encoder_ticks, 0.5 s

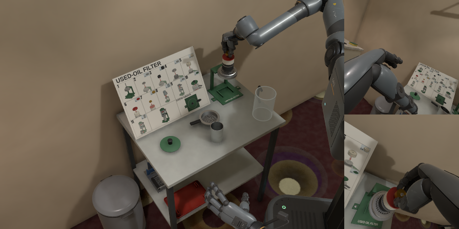R joints 20 108 -28 129 62 -81 107, 493 -449 991, 1 0 -100, 46 -89 1, 19, tips 18 29 123, 25 64 124, 6 66 124, -14 43 56. L joints -31 59 7 112 -19 37 132, 456 295 991, 23 -92 -31, -92 -10 -37, 96, tips 17 13 122, 29 -106 123, 6 -107 125, -18 -107 121. Torso joints 614. Base. Camera 479 924 1978, 15 -69 -71, -99 -16 -6
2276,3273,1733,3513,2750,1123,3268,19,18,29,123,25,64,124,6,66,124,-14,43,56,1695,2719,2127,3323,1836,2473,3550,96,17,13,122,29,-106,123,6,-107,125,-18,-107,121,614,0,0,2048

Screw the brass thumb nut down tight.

2277,3269,1734,3509,2755,1113,3266,21,18,28,123,25,66,124,6,67,124,-13,42,56,1694,2719,2127,3325,1836,2472,3550,96,17,13,122,29,-106,124,6,-107,125,-18,-107,121,614,0,0,2048
